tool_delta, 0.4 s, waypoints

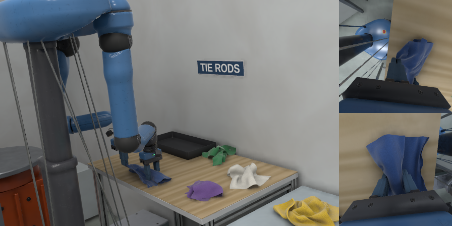R -141 669 1720, 0 100 0, -80 0 -61, 39. L -268 605 1760, 1 100 0, 80 -1 60, 2. Base. Camera 1544, -2 22 98, 100 9 0

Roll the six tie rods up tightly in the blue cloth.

R500500501500501501495 L495490515511500500501 B500500500
